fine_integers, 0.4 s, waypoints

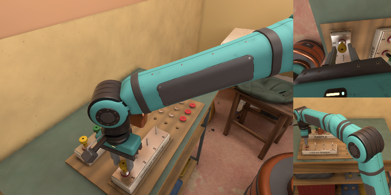R 819 270 822, 0 0 -100, 99 -13 0, 36. Camera 646 530 1279, 27 -76 -59, -95 -30 -4
81899,27017,82227,-23627,-20677,68,3559

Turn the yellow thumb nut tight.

81929,27053,82187,-9451,-29922,46,3559
